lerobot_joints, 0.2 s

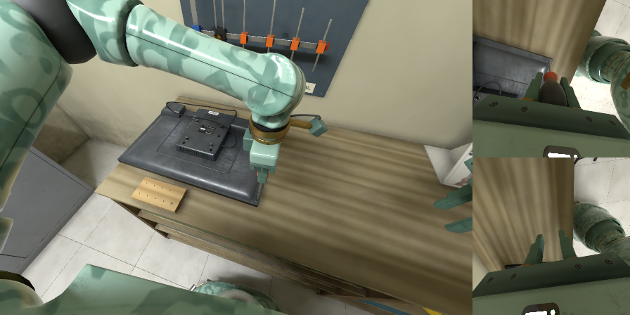R joints 100 81 -73 136 -123 124 102, 355 -328 968, -1 1 -100, -100 0 1, 30. L joints 119 14 -105 109 128 -85 22, 414 -6 918, -3 -6 -100, -100 6 2, 35. Torso joints 238. Base. Head 11 53. Camera 183 15 1263, 59 12 -80, 20 -98 0
{"right_j1.pos": 100.0, "right_j2.pos": 81.4, "right_j3.pos": -73.4, "right_j4.pos": 136.0, "right_j5.pos": -122.9, "right_j6.pos": 124.4, "right_j7.pos": 102.0, "right_grip.pos": 27, "left_j1.pos": 118.6, "left_j2.pos": 13.7, "left_j3.pos": -104.8, "left_j4.pos": 108.6, "left_j5.pos": 127.9, "left_j6.pos": -84.6, "left_j7.pos": 21.6, "left_grip.pos": 31, "t1.pos": 237.5, "forward.pos": 0.0, "left.pos": 0.0, "turn_left.pos": 0.0, "pan.pos": 11.5, "tilt.pos": 52.8}

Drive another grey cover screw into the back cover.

{"right_j1.pos": 100.0, "right_j2.pos": 81.3, "right_j3.pos": -73.4, "right_j4.pos": 135.9, "right_j5.pos": -122.9, "right_j6.pos": 124.4, "right_j7.pos": 102.0, "right_grip.pos": 27, "left_j1.pos": 118.3, "left_j2.pos": 13.8, "left_j3.pos": -104.9, "left_j4.pos": 108.8, "left_j5.pos": 127.4, "left_j6.pos": -84.4, "left_j7.pos": 21.6, "left_grip.pos": 0, "t1.pos": 237.5, "forward.pos": 0.1, "left.pos": -0.2, "turn_left.pos": 0.0, "pan.pos": 11.4, "tilt.pos": 52.8}
